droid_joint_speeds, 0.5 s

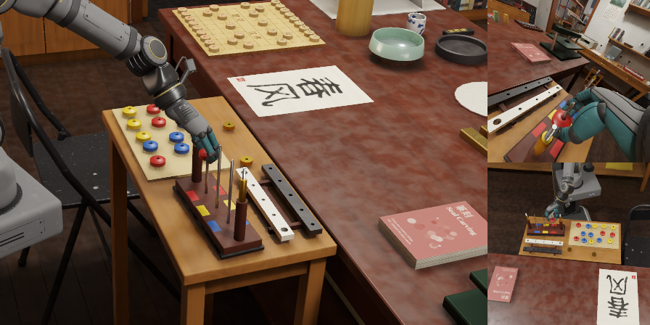R joints 21 4 0 123 125 -40 -57, 419 -227 126, 32 -4 -95, -13 -99 0, 29, tips 13 18 105, 20 60 106, 5 59 105. Torso joints 462. Base. Camera -472 -1236 944, 60 60 -53, 74 -67 6

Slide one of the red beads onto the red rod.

[-0.07, 0.34, -0.08, 0.08, -0.52, 0.20, 0.65, 0.66, 0.000, 0.000, 0.000, 0.000, 0.000, 0.000, 0.000, 0.000, 0.000, 0.000, 0.000, 0.000, 0.000]
